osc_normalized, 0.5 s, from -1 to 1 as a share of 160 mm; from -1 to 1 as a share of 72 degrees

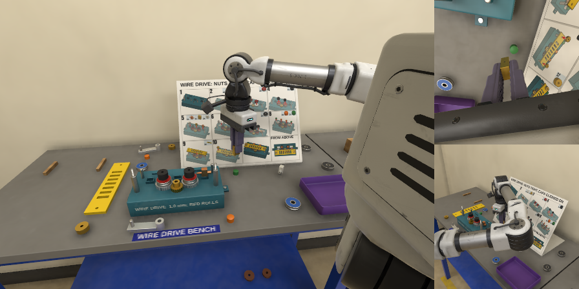R 679 69 109, 1 -1 -100, 93 38 0, 11. Base. Camera 143 184 412, 88 -9 -47, -11 -99 -1

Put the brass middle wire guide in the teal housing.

[-0.220, 0.676, 0.080, 0.004, -0.001, -0.193, 1.00, 0.000, 0.000, 0.000]
